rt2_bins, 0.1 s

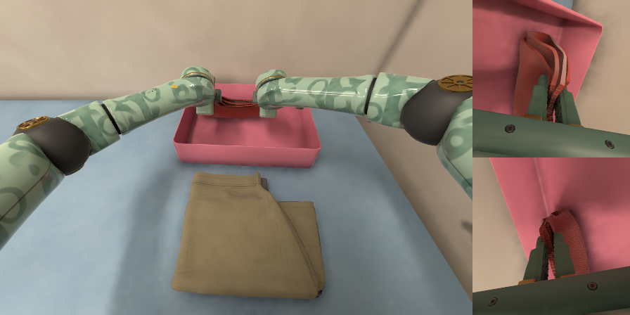R 747 -100 100, 75 -6 -65, -65 2 -76, 9. L 759 86 100, 75 -3 -66, 66 -3 75, 11. Base. Head 0 50. Camera 178 0 486, 64 0 -77, 0 -100 0

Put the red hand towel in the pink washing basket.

0 126 128 127 128 128 128 244 127 128 127 128 130 128 241 128 128 128 128 128
